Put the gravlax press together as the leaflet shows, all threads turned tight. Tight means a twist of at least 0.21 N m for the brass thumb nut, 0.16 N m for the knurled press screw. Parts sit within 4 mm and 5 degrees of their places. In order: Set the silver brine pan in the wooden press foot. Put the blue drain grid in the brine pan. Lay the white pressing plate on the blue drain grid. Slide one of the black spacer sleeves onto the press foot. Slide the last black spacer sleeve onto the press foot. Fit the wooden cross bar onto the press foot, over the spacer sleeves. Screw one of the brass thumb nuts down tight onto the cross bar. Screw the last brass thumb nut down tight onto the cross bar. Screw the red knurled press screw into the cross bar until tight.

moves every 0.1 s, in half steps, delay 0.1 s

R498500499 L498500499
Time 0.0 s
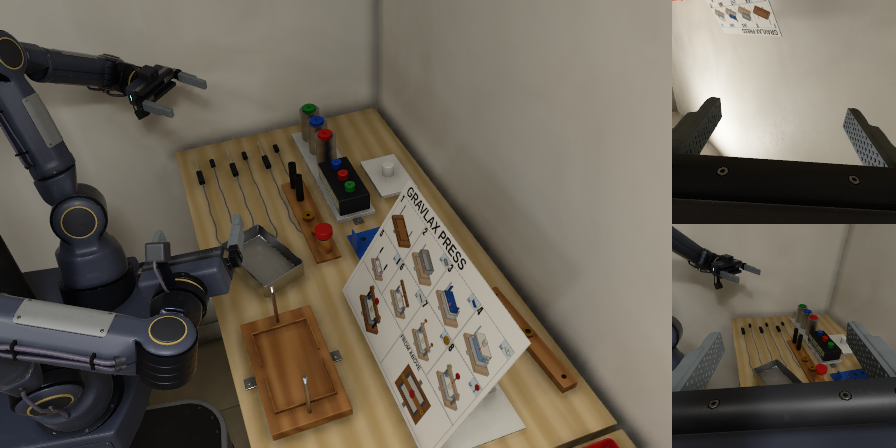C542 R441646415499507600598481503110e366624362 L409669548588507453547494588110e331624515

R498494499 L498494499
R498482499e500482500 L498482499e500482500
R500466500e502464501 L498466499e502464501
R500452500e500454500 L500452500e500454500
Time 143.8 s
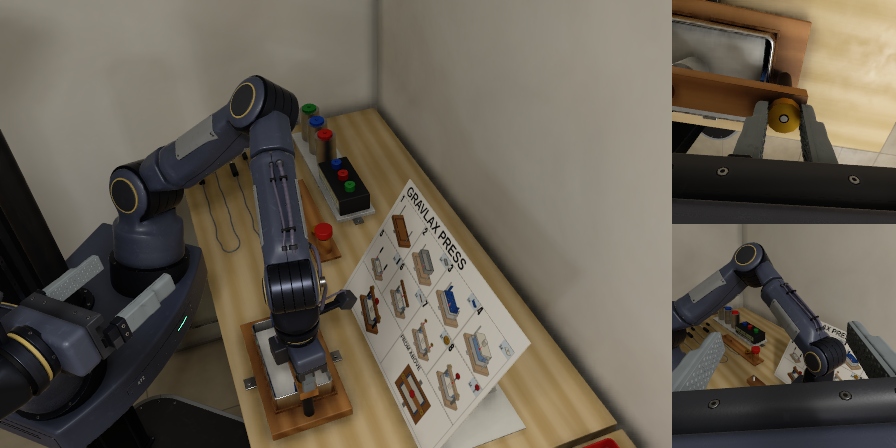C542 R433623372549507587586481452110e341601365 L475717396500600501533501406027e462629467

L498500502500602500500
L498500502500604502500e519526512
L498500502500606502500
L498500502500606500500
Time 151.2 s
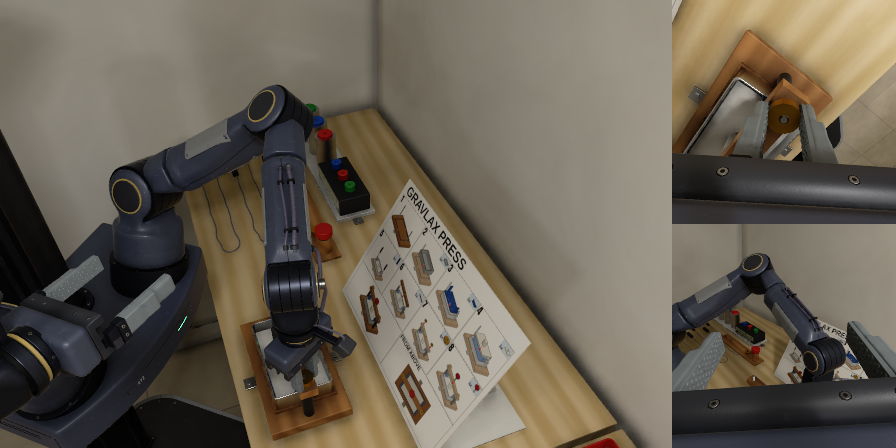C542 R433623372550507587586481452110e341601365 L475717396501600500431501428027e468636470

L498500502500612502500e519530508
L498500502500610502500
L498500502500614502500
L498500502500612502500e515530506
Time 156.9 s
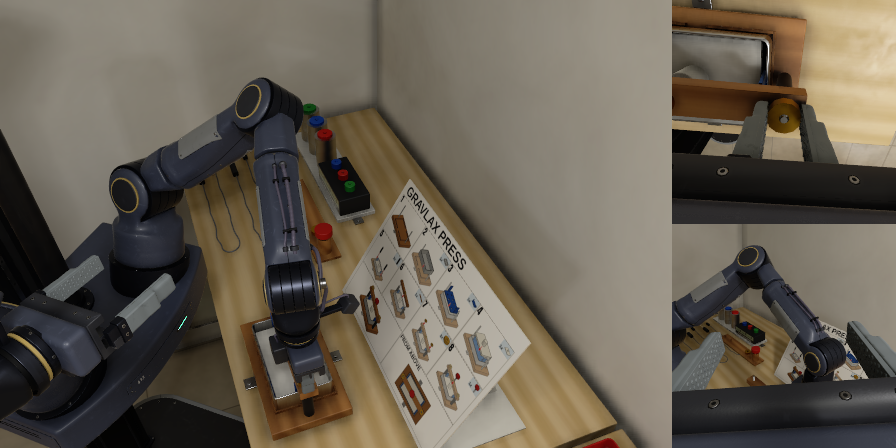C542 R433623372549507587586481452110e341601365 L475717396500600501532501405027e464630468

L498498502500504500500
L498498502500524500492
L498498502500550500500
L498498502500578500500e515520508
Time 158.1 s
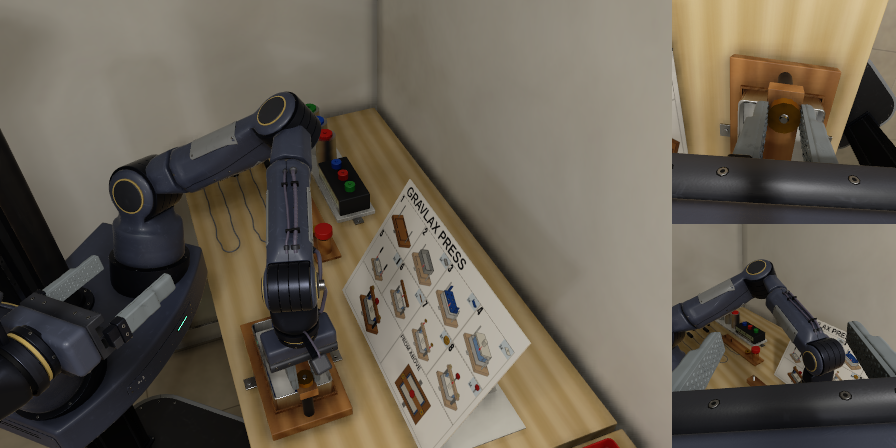C542 R433623372550507587586481452110e341601365 L475717396501600500404501472027e471640472

L498498502500610502500e515528506
L498498500500608502500
L498498500500608502500
L498498500500608502500e512528503
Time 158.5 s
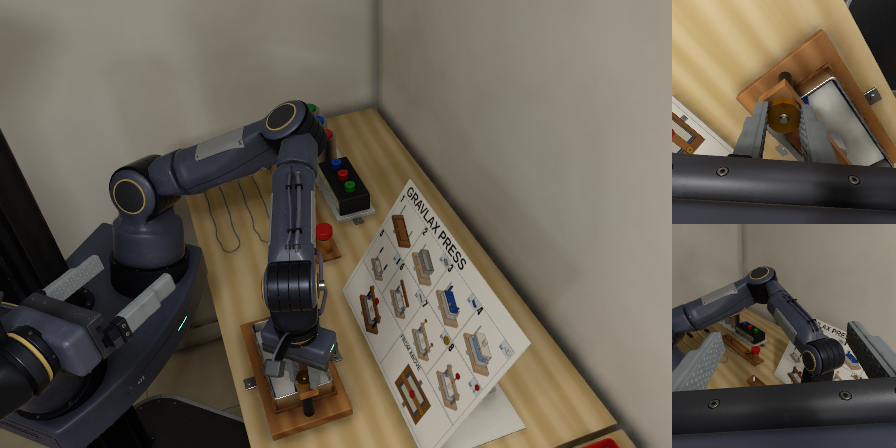C542 R433623372549507587586481452110e341601365 L475717396501600500413501549027e473645473

L498498502500610502500
L498498502500608502500
L498498502500606502500e510526501
L496498502500586502500
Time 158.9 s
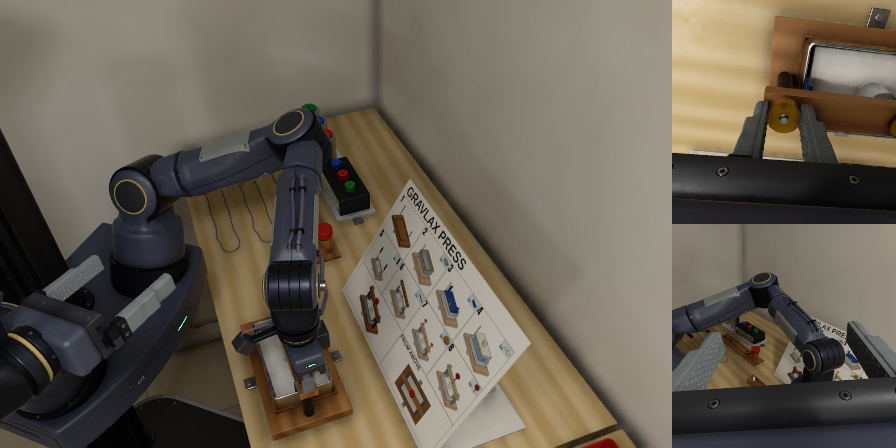C542 R433623372549507587586481452110e341601365 L475717396500600499474501596027e475649474

L496498502500570502500
L496498502500554502500
L496498502500544500500
L496498502500538500500e504514498
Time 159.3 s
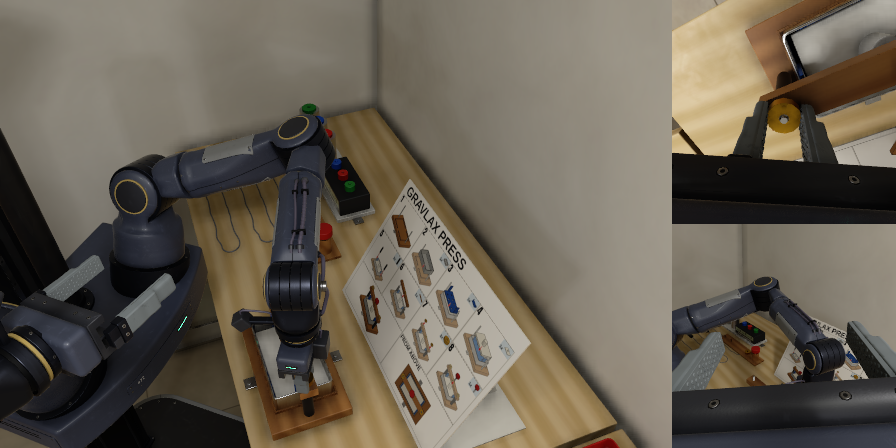C542 R433623372550507587586481452110e341601365 L475717396500600499522501598027e477652474

L496498502500538500500
L498498502500540502500
L498498502500538502500
L498498502500524500500
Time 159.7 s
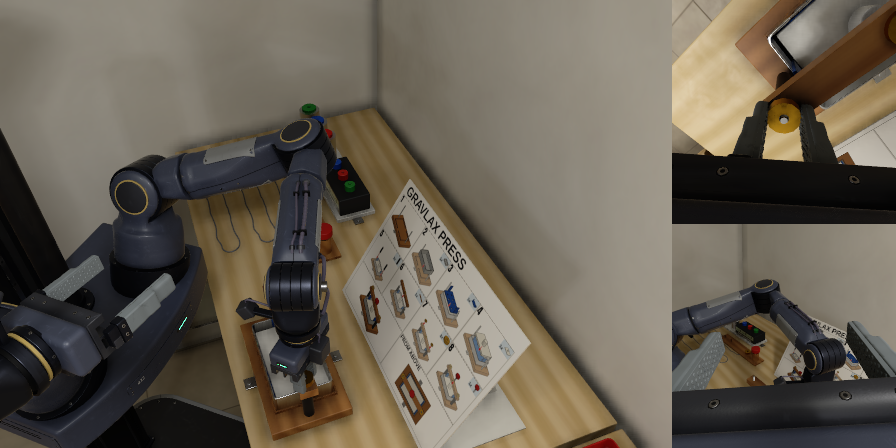C542 R433623372549507587586481452110e341602365 L475717396499600500546501589027e477654474

hold
L498498502500506500500
hold
hold
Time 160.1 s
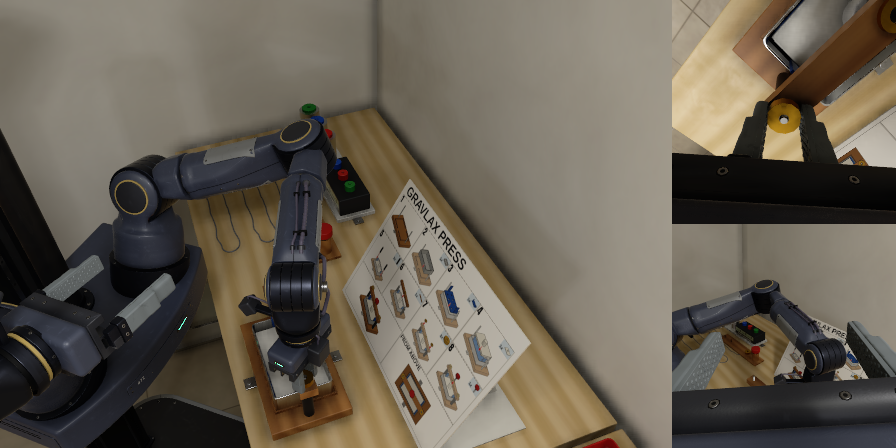C542 R433623372549507587586481452110e341601365 L475717396499600500552500585027e477655474

L498498502500504500515
hold
hold
hold
L498496502
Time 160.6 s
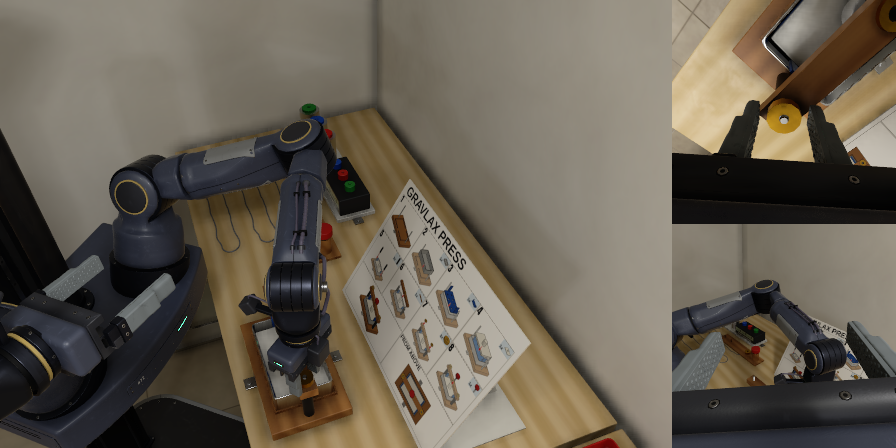C542 R433623372549507587586481452110e341601365 L475717396499600500553500585042e477655474

L498480502500498500500
L498462502500494500510
L499458510498476500500
L500468522498456500500e496480523
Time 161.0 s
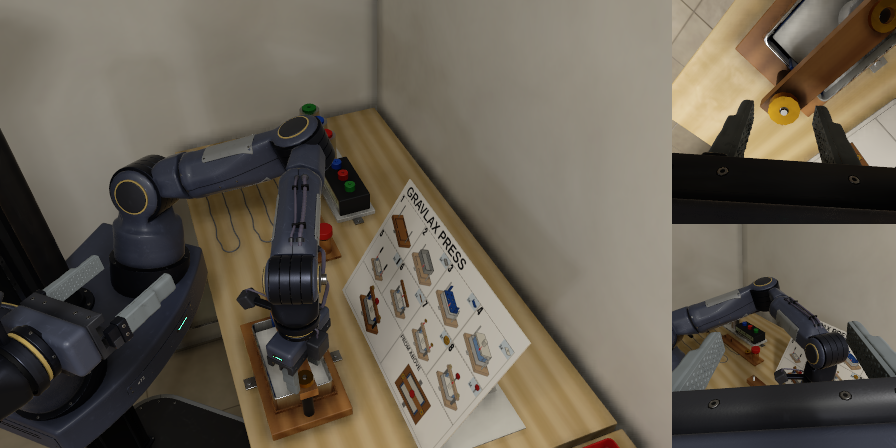C542 R433623372549507587586481452110e341601365 L475712396499600500550500587052e476653474

L502476536498442500500e498484534
L501484544500436500500
L500490550500434502500
L500492554500432502500
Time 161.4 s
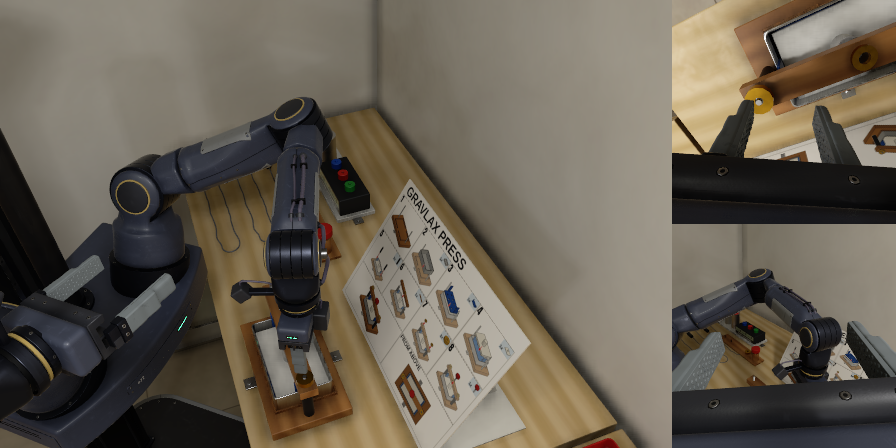C542 R433623372549507587586481452110e341601365 L475708402499600499515502599052e475648481

L500496556500432502500
L500500558500430502500e484478556
L500502558500432502500e484480556
L500502558500432500500e480476553
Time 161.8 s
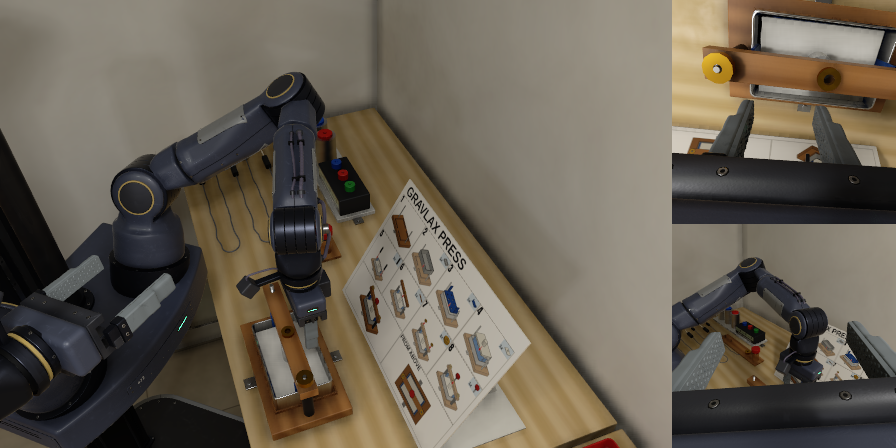C542 R433623372549507587586481452110e341601365 L476708414499600498465502594052e472642493

L499502561500432500500e473472551
L498504559500432502500e471474547
L499506561502430502500e469472546
L498506559502432502500e468472542
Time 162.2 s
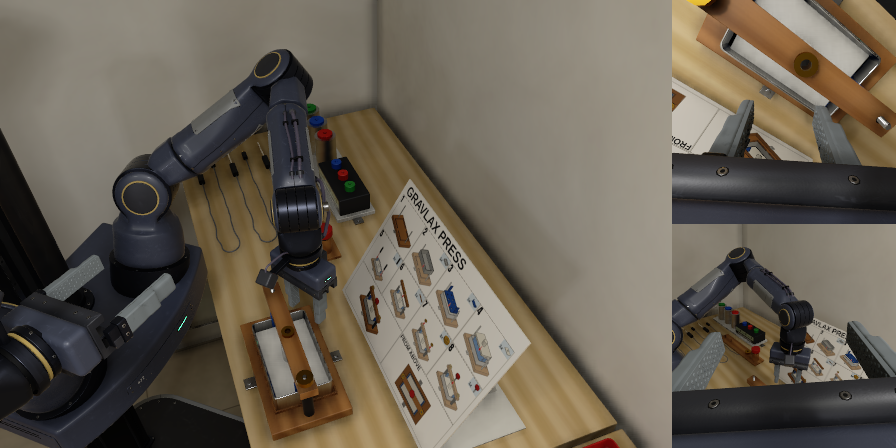C542 R433623372549507587586481452110e341601365 L476709427499600497420501561052e467636504

L498506559500432502500e464470540
L498506559500432500500e462470538
L498508559502434500500
L498508557502434502500
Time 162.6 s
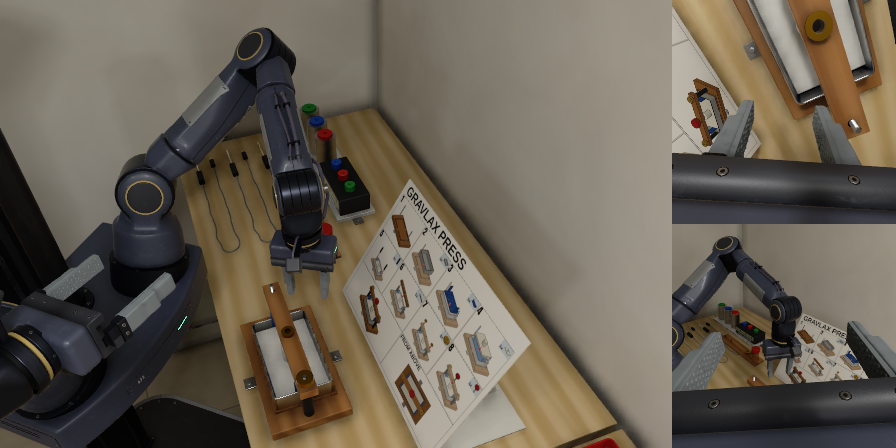C542 R433623372549507587586481452110e341601365 L476710440500600497401500515052e459630513

L498506559500430502500
L498506559500432500500
L498508559502432500500e456474523
L498508559502434502500e460478519
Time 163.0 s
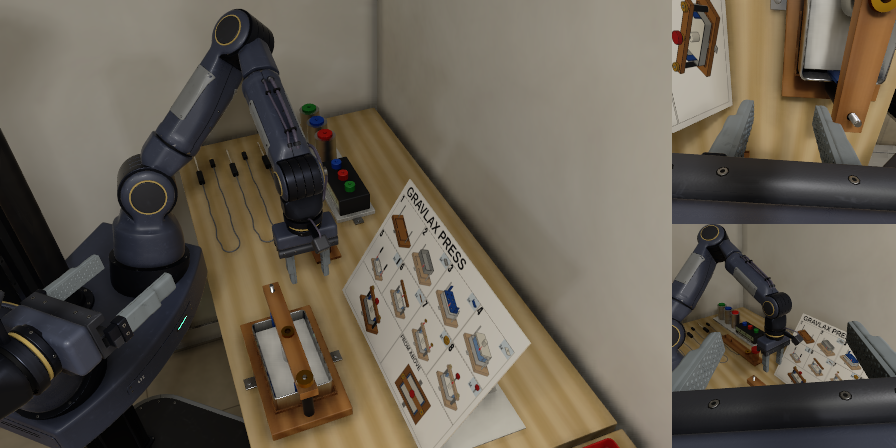C542 R433623372549507587586481452110e342601364 L476712452500600498406500465052e449622519

L498508559502432502500e458476517
L496506559502434500500
L497506561500432500500
L499506561500432500500
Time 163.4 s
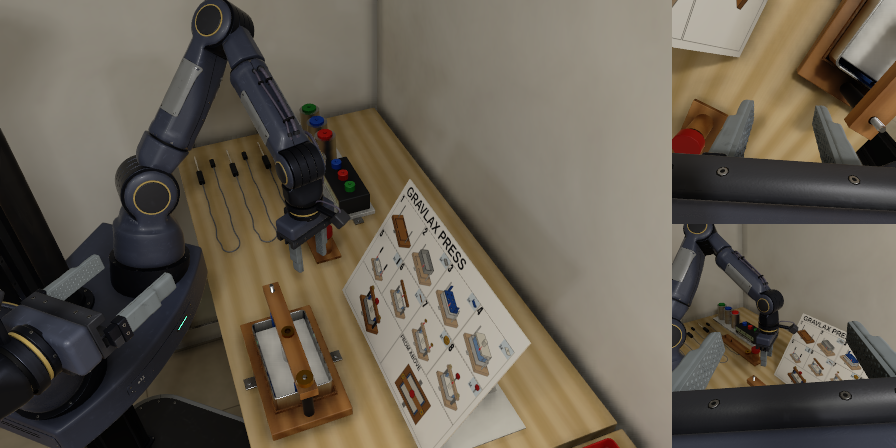C542 R433623372549507587586481453110e342601365 L476714465500600499435500424052e440617522

L499508561502432500500
L499508561502432500500
L499506561500432500500
L499506561500434500500e468486502
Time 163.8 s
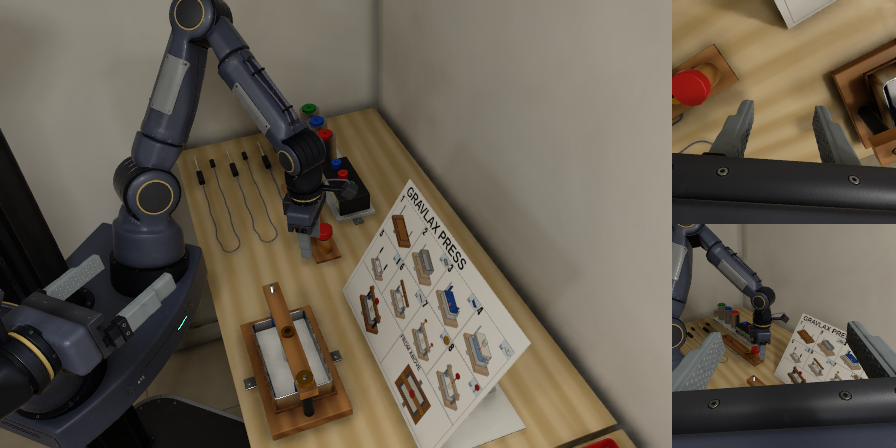C542 R433623372549507587586481452110e342601364 L476716477501600500480500402052e431612522

L497506561502432500500e472488501
L499506561502434500500e474488499
L499506563500432500500e475488497
L499506563500432500500e480490498
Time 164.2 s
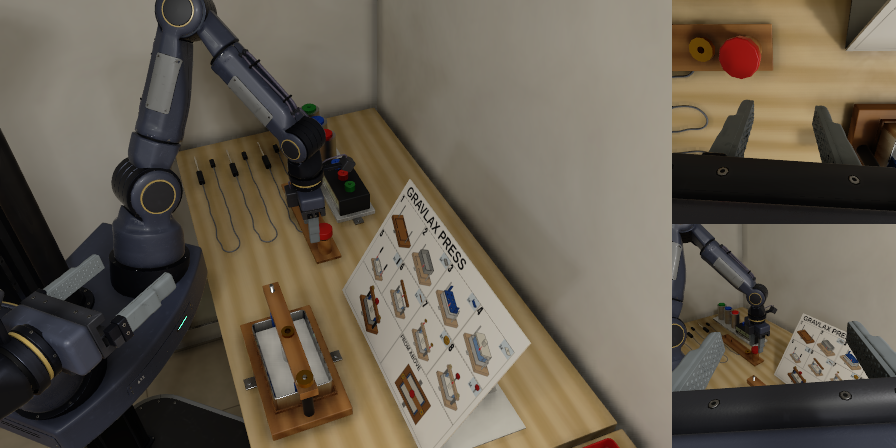C542 R433623372549507587586481452110e342601364 L476717490501600500529500404052e425609522

L499506563500432500500e484492498
L501506560500434500500e488496499
L499508561502434500500e492498501
L500508558502436500500e494498503
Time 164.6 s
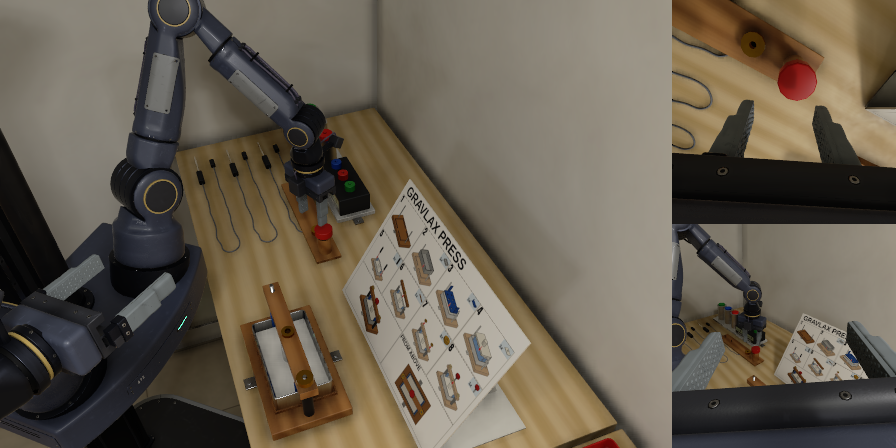C542 R433623372549507587586481452110e342601364 L476719503500600500572500430052e421608522

L500508552500438500500e498502504
L499510542500446500500
L500512534500454500500
L501512526500460500500
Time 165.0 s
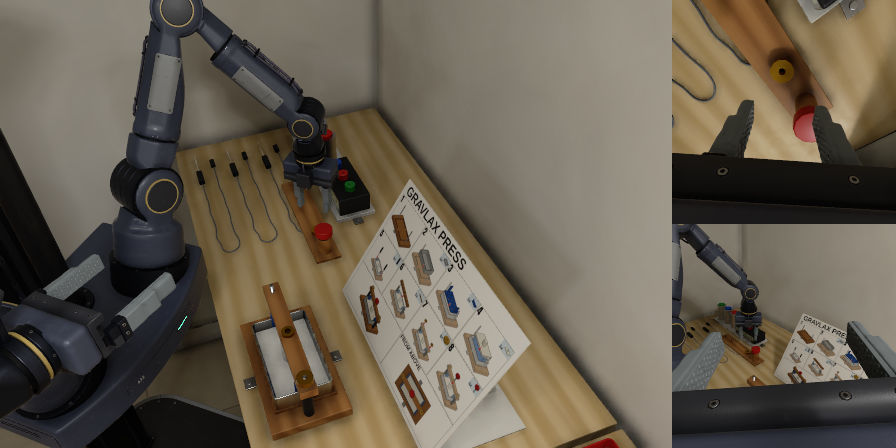C542 R433623372549507587586481452110e342601364 L476721514500600500595500468052e421608522

L500510516500470500500
L497510508500480500500
L498506502500488500500
L498502500500494500500
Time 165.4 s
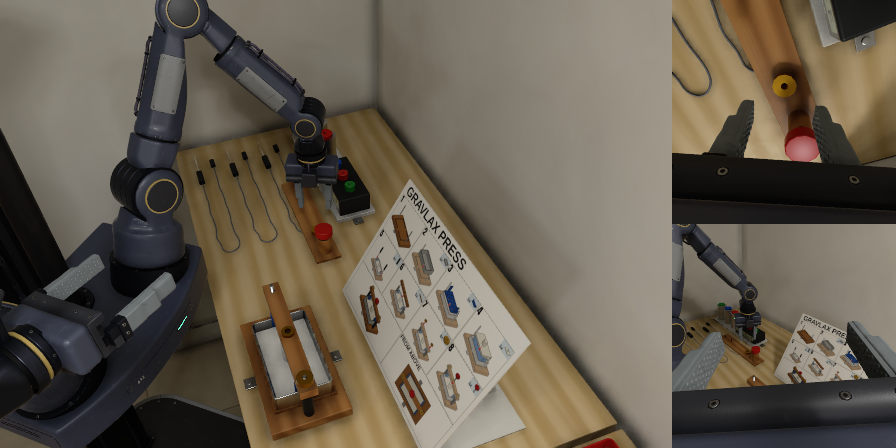C542 R433623372549507587586481452110e342601364 L477724517500600500599500486052e422609523

hold
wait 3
L498500498
hold
hold
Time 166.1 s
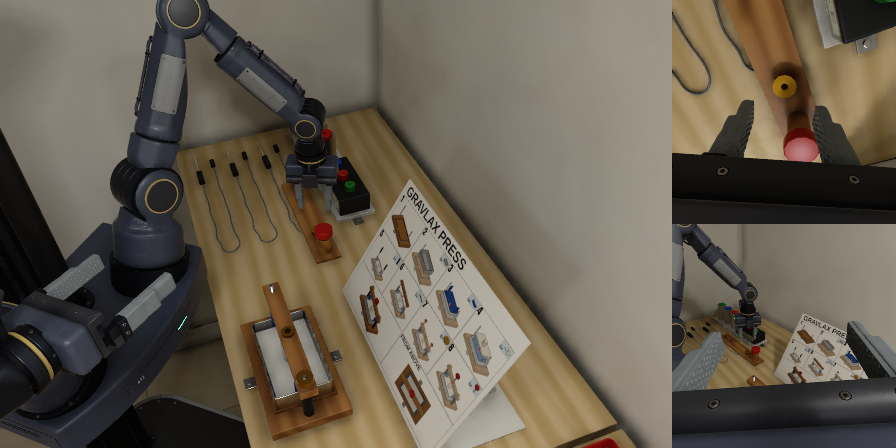C542 R433623372549507587586481452110e342601364 L476724517500600500599500489052e423609524

L498498500
hold
L498502500
L498520498
L498540498
L498556500500498500500
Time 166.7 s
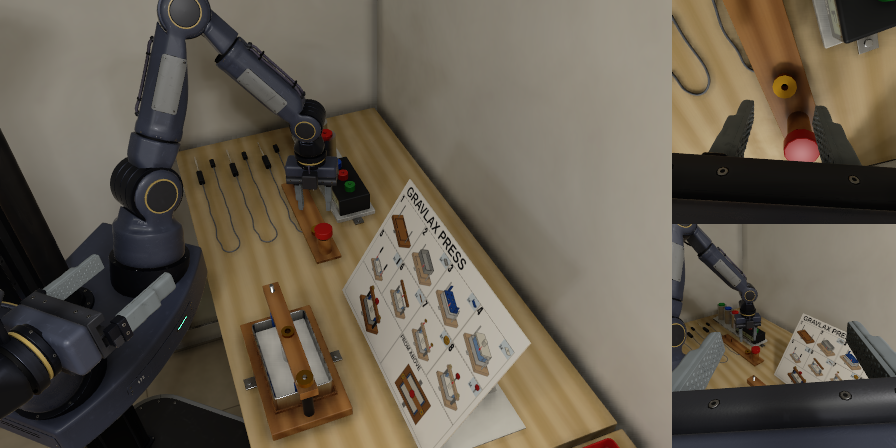C542 R433623372549507587586481452110e342601364 L476725517500600500599500489052e424610524

L498562500
L498556500e537534522
L500546500e530530519
L498536500e523522511
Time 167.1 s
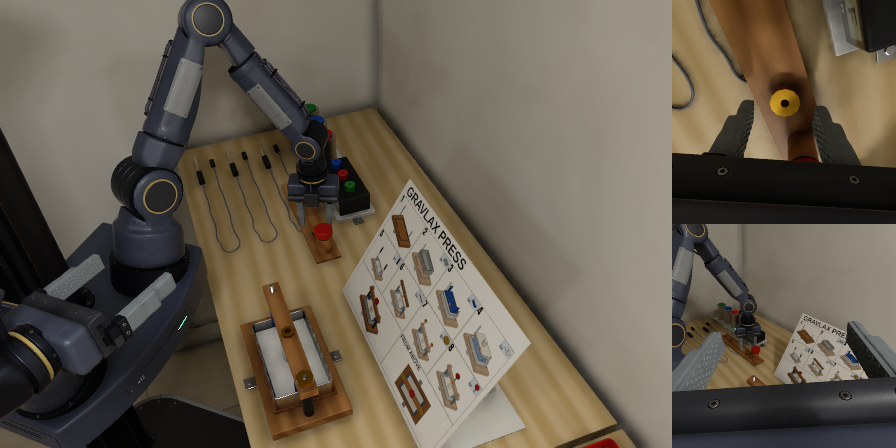C542 R433623372550507587586481452110e342601365 L476738517499600500599501490052e432617529

L498524500e517514506
L498512500
hold
hold
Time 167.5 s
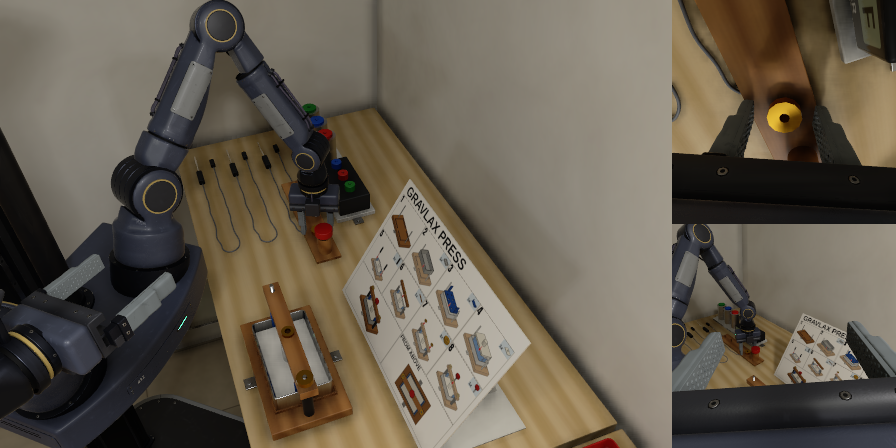C542 R433623372550507587586481452110e342601364 L476744517499600500599501490052e436620530

L498498500500500500460
L498498500500500500460
L498498500500500500460
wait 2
L498498500500500500460
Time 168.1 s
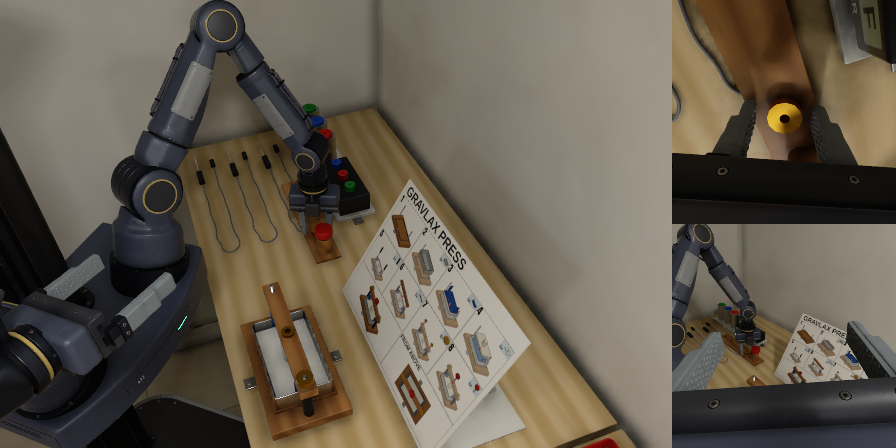C542 R433623372549507587586481452110e342601364 L476744517499600500599501490041e436620530

hold
hold
hold
L498490500
L498482500
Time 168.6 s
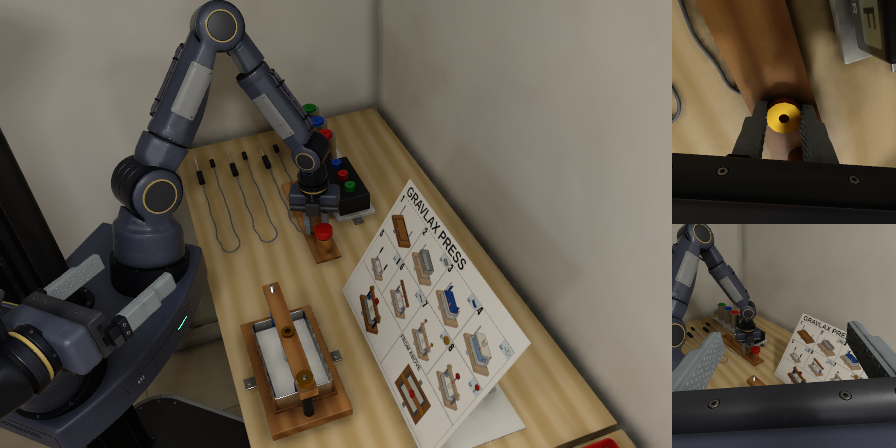C542 R433623372549507587586481452110e342601364 L476744517499600500599501490028e436620530

L498472500
L498466498
L500466500
L498472500
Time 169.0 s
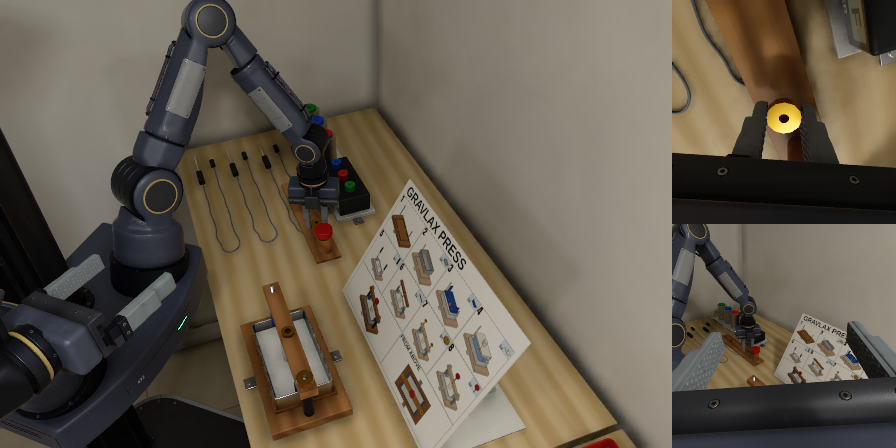C542 R433623372549507587586481452110e342601364 L476738517499600500599501490028e432617529

L498484500
hold
hold
L495480509504494498500
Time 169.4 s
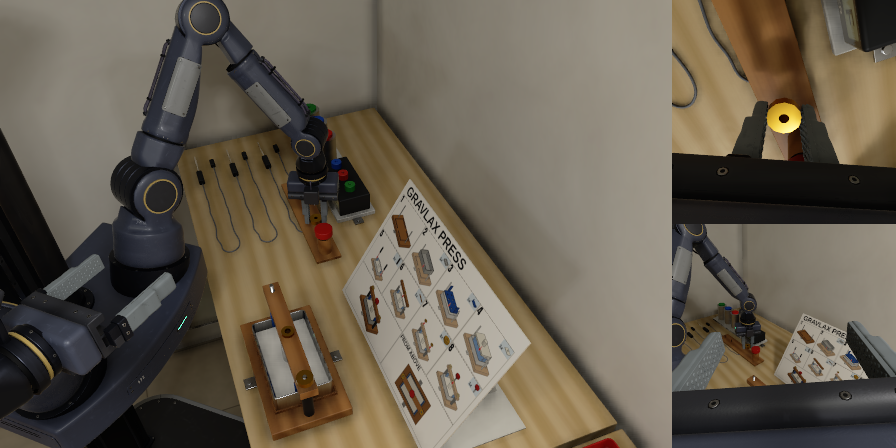C542 R433623372549507587586481452110e342601364 L476735517499600500599501490028e430615528

L489462513506486497500
L476448503508482497500
L466444484508484497500
L464446452
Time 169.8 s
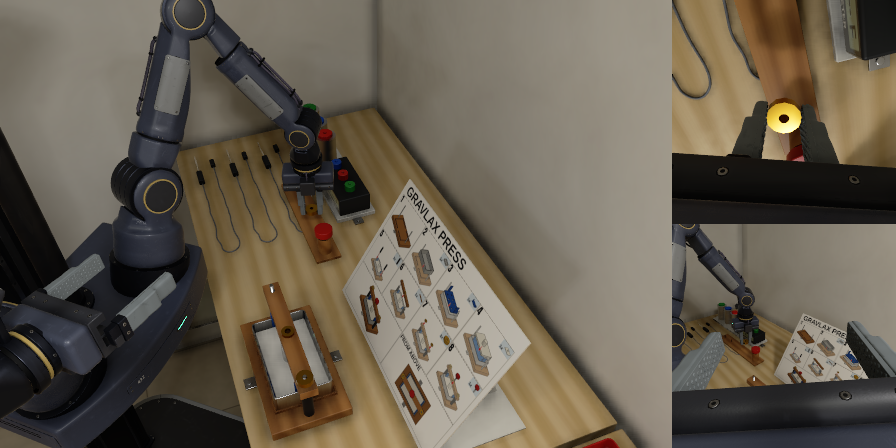C542 R433623372549507587586481452110e342601364 L474729518501600503600499498028e424610524

L467456421
L473462404498504502500
L477466400498508502500
L479468402496510502500
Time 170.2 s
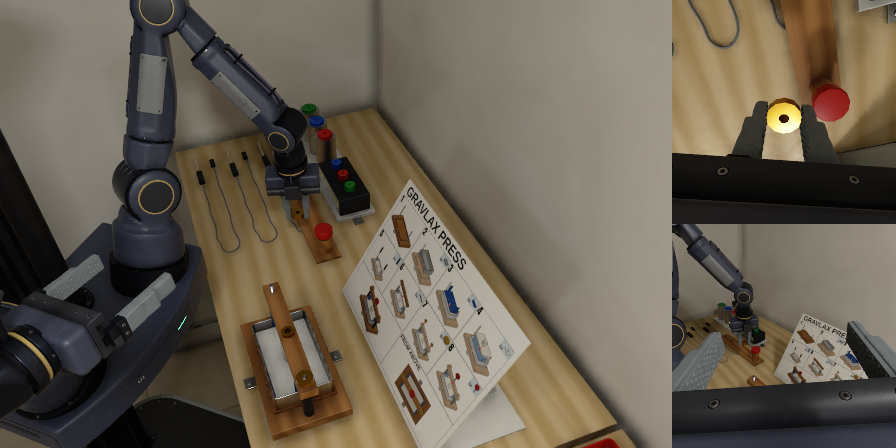C542 R433623372549507587586481452110e342601364 L467718501501600506600499500028e416603516

L479470400496512500500
L481472398496512500500
L483474397496510502500
L483474401496510502500e535510504
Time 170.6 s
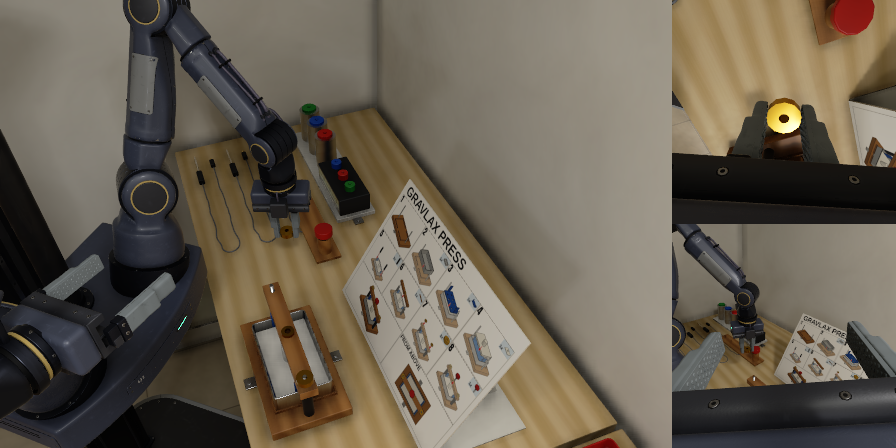C542 R433623372549507587586481452110e342601364 L463712479501600504600499492028e415602513

L483476403496510500500e541512504
L484480411496510500500e546514497
L485484419496508500500e547514491
L485488433498506500500e545512489
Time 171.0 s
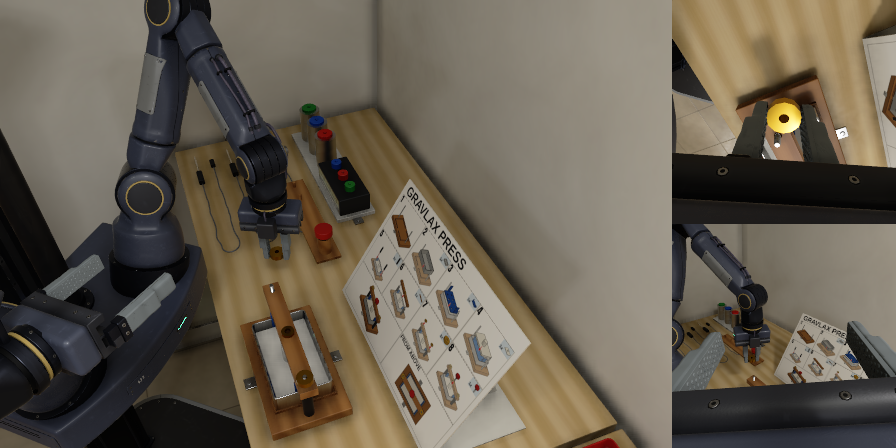C542 R433623372550507587586481452110e342601364 L460708461500600502599500485028e423605513

L486492445498506500500
L490502465
L494508479498502500500
L497506490
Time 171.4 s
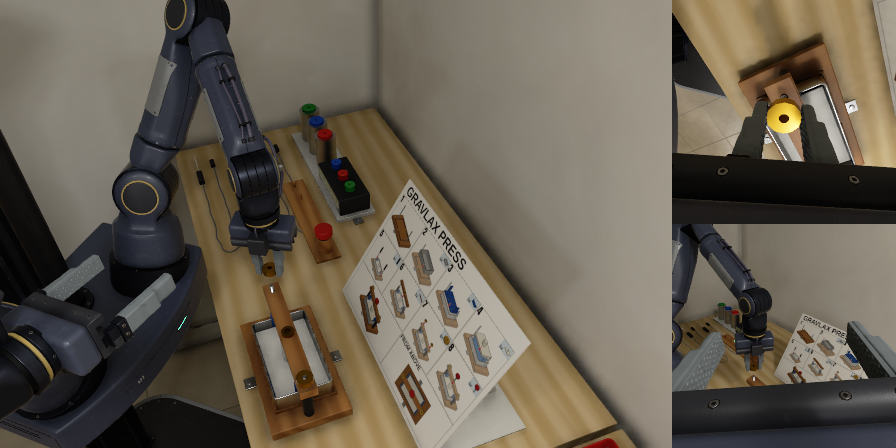C542 R433623372550507587586481452110e342601364 L458707449500600501598500481028e432607511

L498502496
L498500498
hold
L498500500
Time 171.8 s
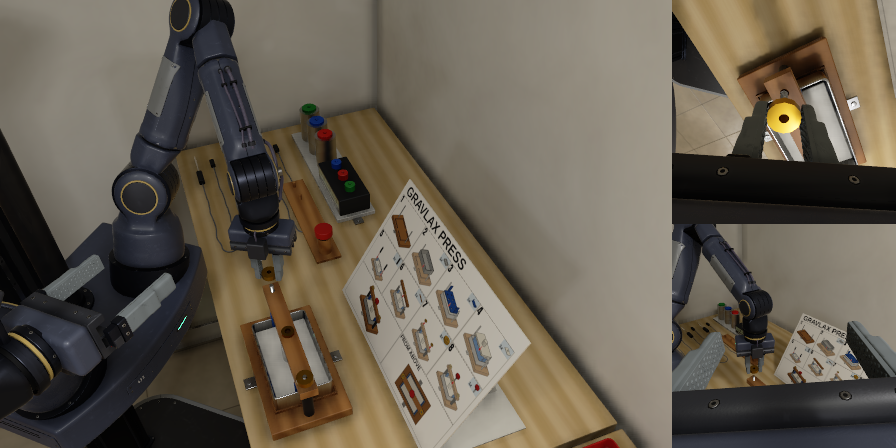C542 R433623372549507587586481452110e342601365 L457708447500600500598500481028e434608510

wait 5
L498498502
hold
hold
L498500502500502500500
L498504502
L498508500
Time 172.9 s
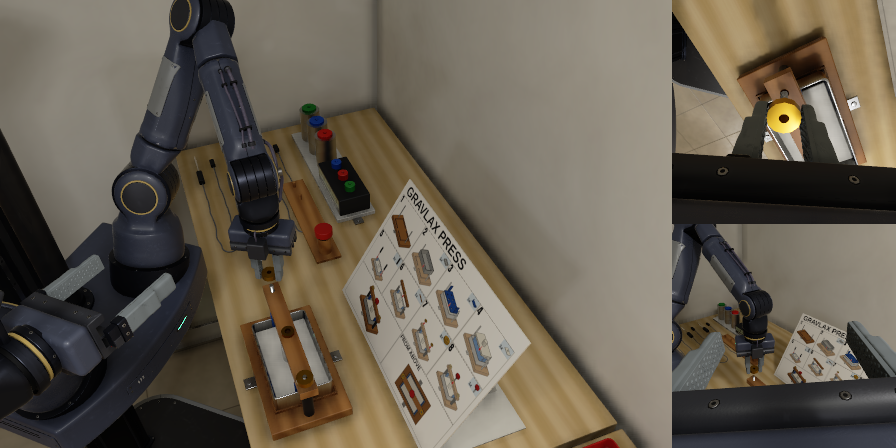C542 R433623372549507587586481452110e342601364 L457708448500600500598500481028e434608510

L498510500
L498510502
L496508502
L496508500
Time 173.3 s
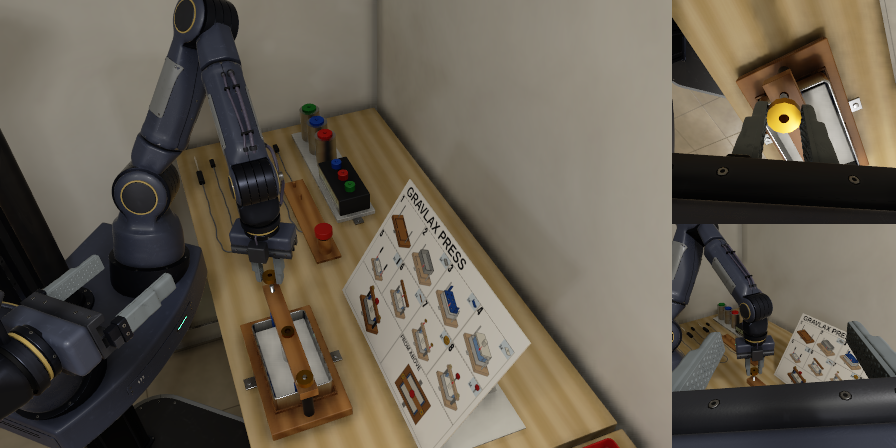C542 R433623372549507587586481452110e342601364 L457710448500600500598500480028e436609509

L498510500
L498510500
L498510502
L498508502
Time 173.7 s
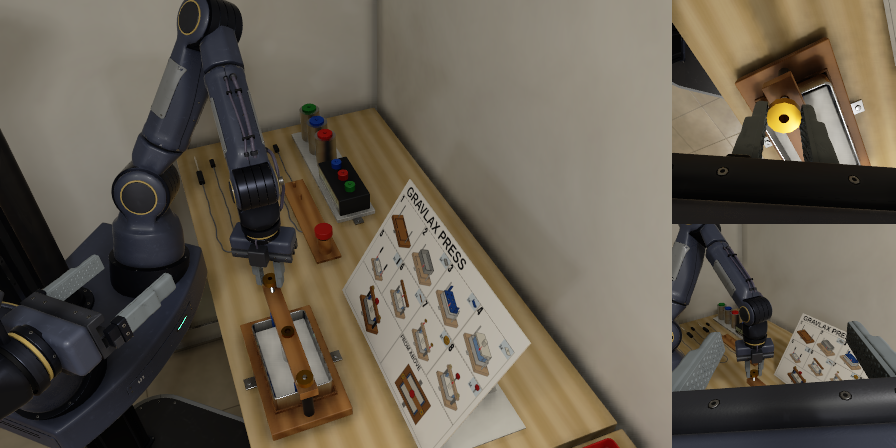C542 R433623372550507587586481452110e342601365 L457712447500600500598500480028e438610509

L498508502
L498508500
L498510500
L498510500
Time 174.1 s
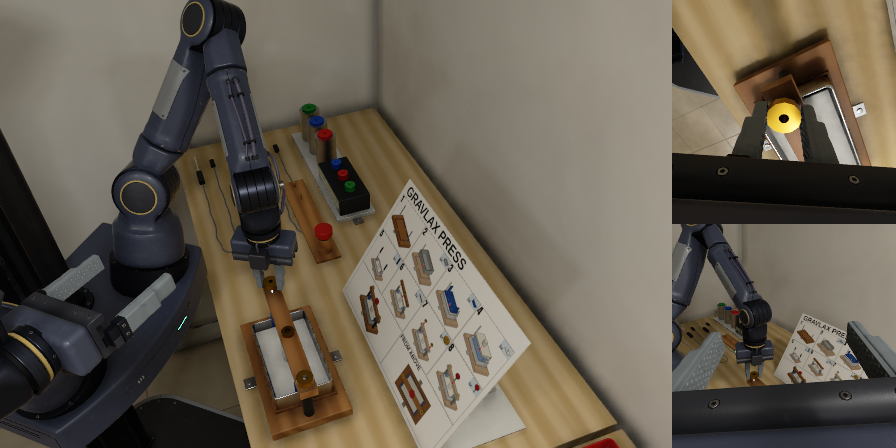C542 R433623372549507587586481452110e342601365 L457715448500600500598500480028e439610508

L498510502
L498508502
L498498502
hold
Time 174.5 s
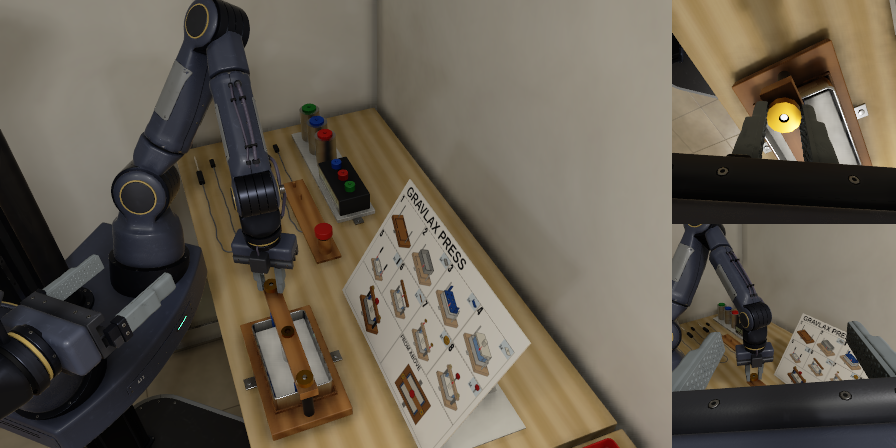C542 R433623372549507587586481452110e342601364 L457716447500600500598500480028e441611508

hold
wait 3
L498498502500524498500
L498500502500550498500
L498500502500576500500
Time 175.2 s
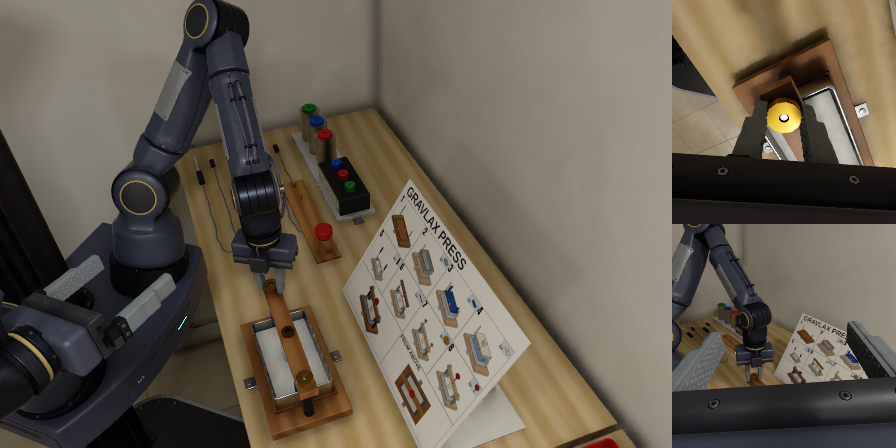C542 R433623372549507587586481452110e342601364 L457716447500600500597500474028e440611508

L498500502500596500500e516518516
L498500502500604500500
L498500502500606500500
L498500502500606500500e522522520
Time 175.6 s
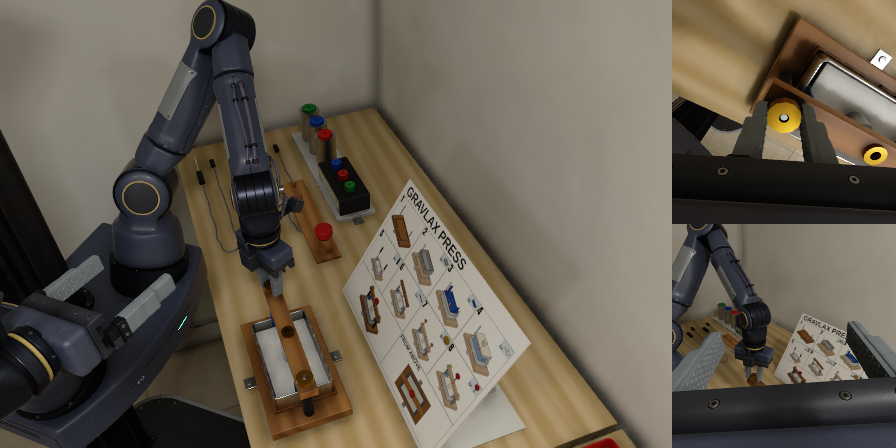C542 R433623372550507587586481452110e342601364 L457716448500600500561500421028e443614511

L498500500500608500500
L500500500500604500500
L500500500498606500500e522530520
L500500500500608500500
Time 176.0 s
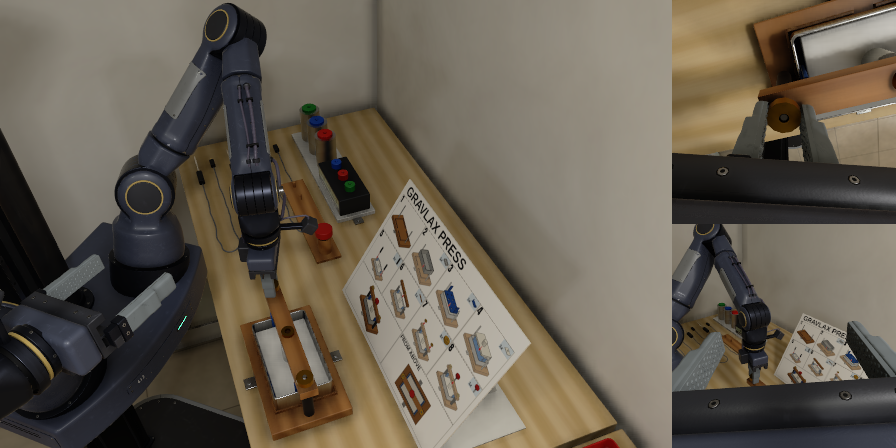C542 R433623372549507587586481452110e342601364 L457716448500600500498500400028e447618514

L498500500500606500500e524536519
L498500500498606500500
L498500500498606500500e524538519
L498500500500606500500
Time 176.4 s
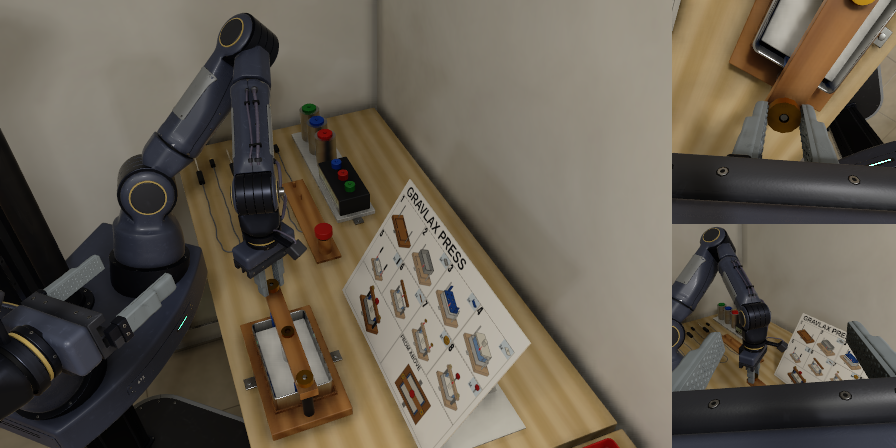C542 R433623372549507587586481452110e342601364 L457716448500600500422500438028e452625519

L498500500500604500500e528542513
L498500498500606502500
L498500498500608502500
L498500500500606500500e523542511
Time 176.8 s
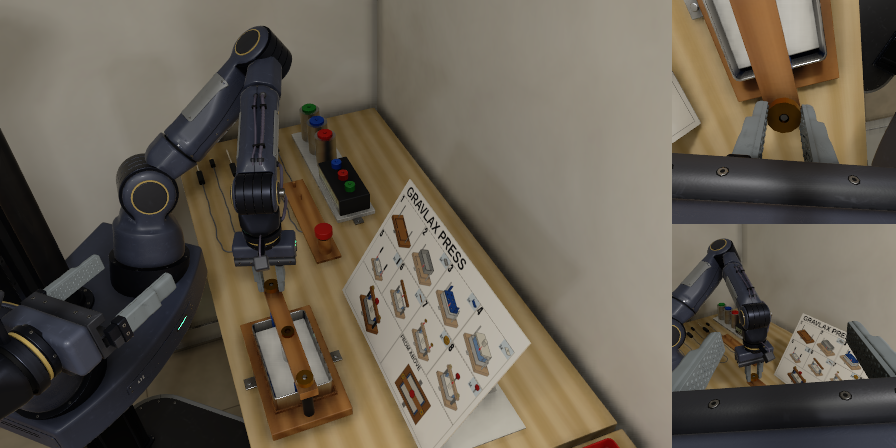C542 R433623372550507587586481452110e342601364 L457716448500600500401500511028e457634522

L498500500498604500500
L498500500498606500500e519544510
L498500500500608500500
L498500500500606500500e521542504
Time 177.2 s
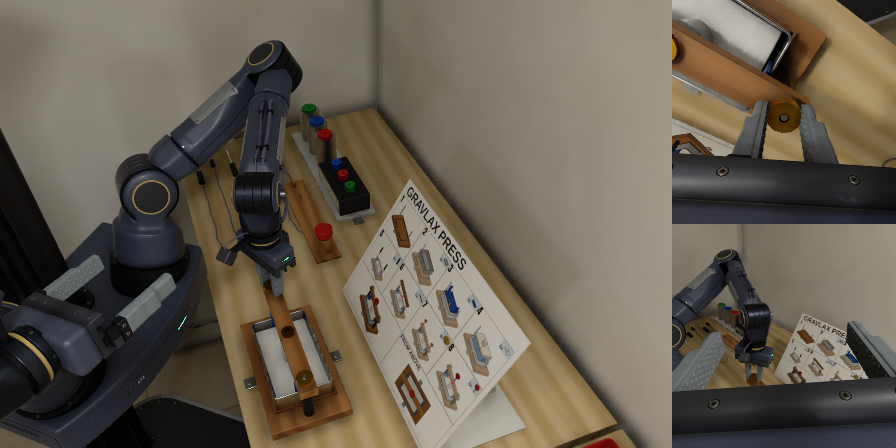C542 R433623372550507587586481452110e342601364 L457716448500600500437500578028e461642524

L496500500500604500500
L496500500500604500500e518542502
L496500500500608500500
L496500500500606502500e516542500
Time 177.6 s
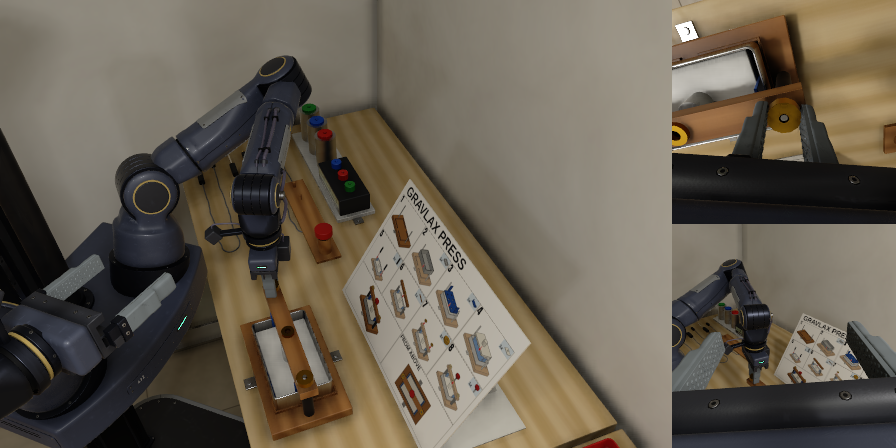C542 R433623372550507587586481452110e342601365 L457716448500600500510500600028e465651525

L496500500500608502500
L498500500500608500500e514540498
L498500500500602500500
L498500500500586500500
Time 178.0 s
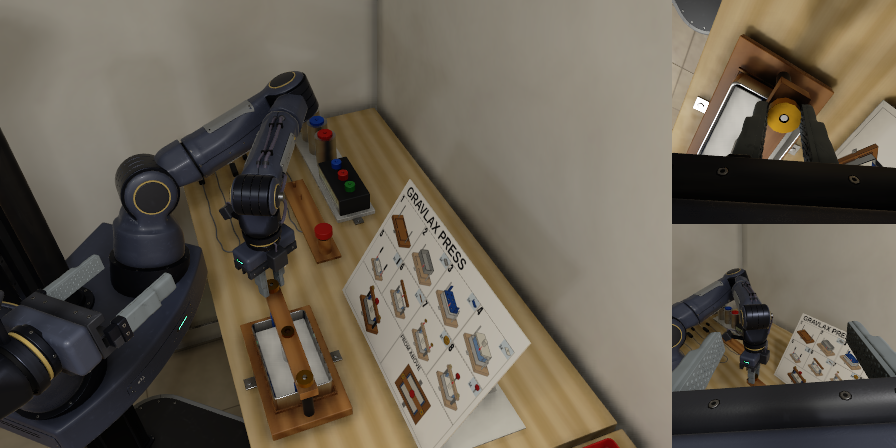C542 R433623372549507587586481452110e341601365 L457716448500600501577499564027e468659524

L498500502500564500500e506524499
L498500502500538500500
hold
hold
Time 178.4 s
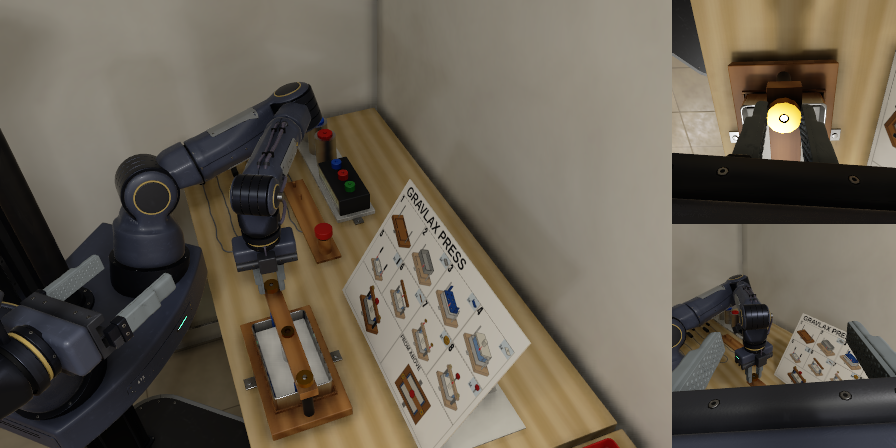C542 R433623372550507587586481452110e341601365 L457716448501600501598499520027e470663524

hold
L498500500500500500510
L498500500500496500500
L498500500500476500500
L498500500500452500500
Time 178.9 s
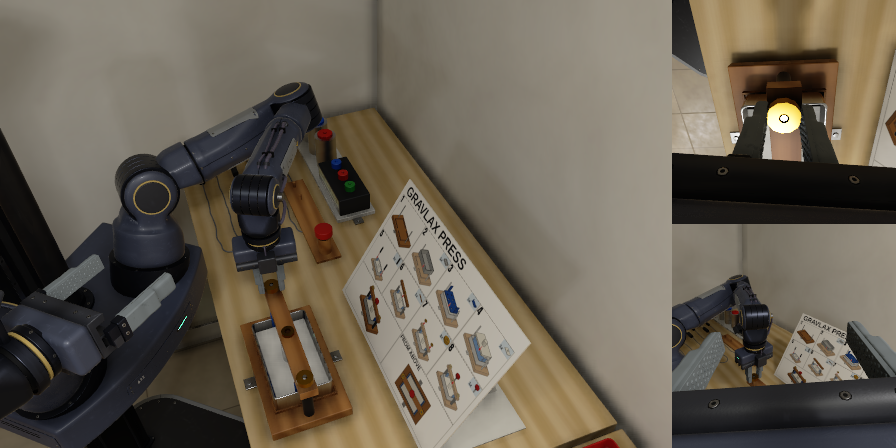C542 R433623372549507587586481452110e341601365 L457717448501600501598499522029e470663524

L498498500500424500500e494478501
L498498502500406500500
L498498500500396500500e490470503
L498498500500394500500
